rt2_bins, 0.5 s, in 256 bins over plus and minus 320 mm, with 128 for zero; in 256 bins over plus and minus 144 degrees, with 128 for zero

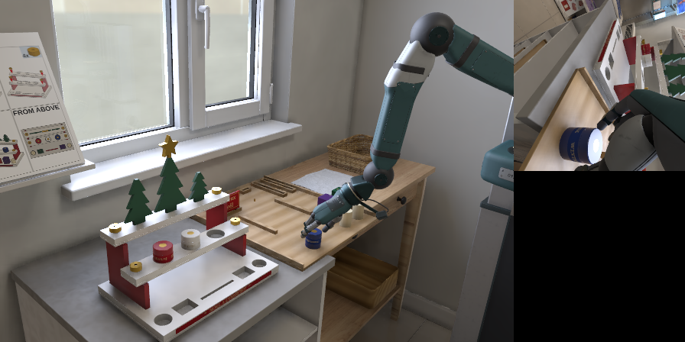R 380 -417 855, -15 -51 -85, 96 -27 0, 38, tips 15 11 124, 15 83 126, 6 44 74. Base. Camera 1298 224 1439, -68 -65 -35, -70 72 3

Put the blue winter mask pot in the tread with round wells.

0 128 128 127 128 128 128 174 128 130 128 128 126 128 128 128 128 128 128 128
